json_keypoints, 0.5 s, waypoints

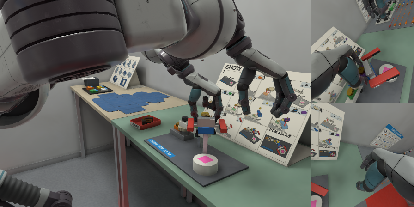R 772 -386 254, -2 -4 -100, 91 -41 0, 54, tips 21 21 153, 30 95 155, 5 95 155. L 721 -168 161, 2 -1 -100, -91 41 -2, 26, tips 21 -26 153, 22 -88 155, 9 -56 78. Base. Camera 332 -915 458, 25 93 -28, 96 -26 -2
{"right": {"points": [774.0, -381.2, 374.2, 738.2, -371.0, 254.3, 805.3, -401.5, 254.3], "thumb": [21.5, 21.1, 152.9], "index": [29.7, 95.0, 154.6], "middle": [5.5, 95.4, 154.6]}, "left": {"points": [719.0, -167.2, 280.7, 700.6, -158.6, 160.2, 742.3, -177.5, 161.2], "thumb": [20.7, -25.8, 152.9], "index": [22.2, -87.9, 154.5], "middle": [8.5, -55.9, 78.3]}, "base": [0.0, 0.0, 0.000]}

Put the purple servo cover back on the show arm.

{"right": {"points": [775.2, -381.5, 373.7, 738.4, -371.0, 254.1, 805.7, -401.6, 253.6], "thumb": [21.5, 20.7, 152.7], "index": [30.7, 95.4, 154.6], "middle": [5.7, 95.0, 154.6]}, "left": {"points": [719.0, -166.9, 266.7, 707.1, -161.6, 146.4, 735.8, -174.6, 147.1], "thumb": [22.7, -47.7, 147.9], "index": [25.3, -67.0, 149.5], "middle": [8.5, -55.9, 78.2]}, "base": [-0.1, 0.2, 0.001]}
